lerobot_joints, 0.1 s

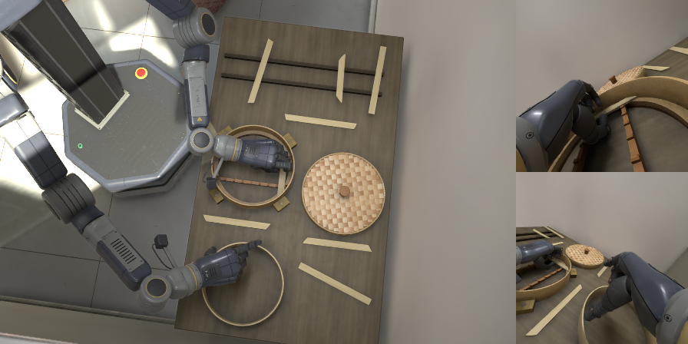R joints 19 64 -19 32 77 -76 -55, 687 -158 136, 0 51 -86, 68 63 37, 72, tips 15 -12 123, 16 105 124, 6 44 74, -10 40 67, -22 39 60. L joints 1 38 -60 59 -47 -73 99, 656 85 22, 59 26 -76, -66 -39 -64, 8, tips 18 -30 106, 18 -63 108, 6 -43 74, -10 -40 66, -22 -39 59. Torso joints 558. Base. Camera 810 -209 1463, -14 17 -98, 80 60 -1
{"right_j1.pos": 19.1, "right_j2.pos": 63.5, "right_j3.pos": -18.5, "right_j4.pos": 32.1, "right_j5.pos": 77.1, "right_j6.pos": -76.4, "right_j7.pos": -54.9, "right_grip.pos": 75, "right_thumb_x.pos": 15.1, "right_thumb_y.pos": -12.3, "right_thumb_z.pos": 123.0, "right_index_x.pos": 15.6, "right_index_y.pos": 105.5, "right_index_z.pos": 123.8, "right_middle_x.pos": 5.9, "right_middle_y.pos": 43.6, "right_middle_z.pos": 74.4, "right_ring_x.pos": -10.2, "right_ring_y.pos": 40.4, "right_ring_z.pos": 66.6, "right_little_x.pos": -21.6, "right_little_y.pos": 39.2, "right_little_z.pos": 59.8, "left_j1.pos": 0.8, "left_j2.pos": 37.7, "left_j3.pos": -60.0, "left_j4.pos": 58.8, "left_j5.pos": -46.9, "left_j6.pos": -73.0, "left_j7.pos": 98.7, "left_grip.pos": 8, "left_thumb_x.pos": 17.5, "left_thumb_y.pos": -30.3, "left_thumb_z.pos": 106.2, "left_index_x.pos": 18.1, "left_index_y.pos": -63.5, "left_index_z.pos": 107.9, "left_middle_x.pos": 6.2, "left_middle_y.pos": -43.3, "left_middle_z.pos": 73.9, "left_ring_x.pos": -9.6, "left_ring_y.pos": -40.0, "left_ring_z.pos": 65.9, "left_little_x.pos": -21.7, "left_little_y.pos": -39.3, "left_little_z.pos": 59.2, "t1.pos": 557.8, "forward.pos": 0.0, "left.pos": 0.0, "turn_left.pos": 0.0}

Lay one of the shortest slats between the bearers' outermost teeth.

{"right_j1.pos": 18.9, "right_j2.pos": 63.5, "right_j3.pos": -17.7, "right_j4.pos": 32.0, "right_j5.pos": 76.3, "right_j6.pos": -76.6, "right_j7.pos": -55.0, "right_grip.pos": 75, "right_thumb_x.pos": 14.9, "right_thumb_y.pos": -12.0, "right_thumb_z.pos": 123.1, "right_index_x.pos": 15.8, "right_index_y.pos": 105.6, "right_index_z.pos": 124.2, "right_middle_x.pos": 5.9, "right_middle_y.pos": 43.6, "right_middle_z.pos": 74.2, "right_ring_x.pos": -10.2, "right_ring_y.pos": 40.5, "right_ring_z.pos": 66.4, "right_little_x.pos": -20.8, "right_little_y.pos": 38.7, "right_little_z.pos": 59.5, "left_j1.pos": 0.8, "left_j2.pos": 37.7, "left_j3.pos": -60.0, "left_j4.pos": 58.8, "left_j5.pos": -46.9, "left_j6.pos": -73.0, "left_j7.pos": 98.8, "left_grip.pos": 8, "left_thumb_x.pos": 17.5, "left_thumb_y.pos": -29.7, "left_thumb_z.pos": 106.5, "left_index_x.pos": 18.1, "left_index_y.pos": -62.6, "left_index_z.pos": 108.0, "left_middle_x.pos": 6.2, "left_middle_y.pos": -43.4, "left_middle_z.pos": 73.4, "left_ring_x.pos": -9.6, "left_ring_y.pos": -40.0, "left_ring_z.pos": 66.0, "left_little_x.pos": -21.5, "left_little_y.pos": -39.4, "left_little_z.pos": 58.8, "t1.pos": 558.1, "forward.pos": 0.0, "left.pos": -0.3, "turn_left.pos": 0.0}
